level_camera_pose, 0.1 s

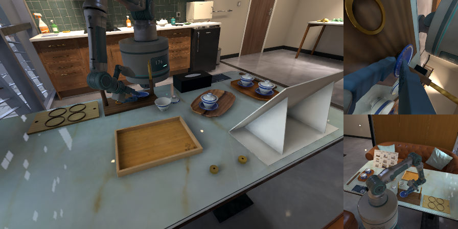R -211 399 788, 39 62 68, 29 -78 55, 13. Base. Camera 1187, -2 56 83, 100 3 0
R447600447539562568529422555013 B500500500

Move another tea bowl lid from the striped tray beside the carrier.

R447599446539563567529422555013
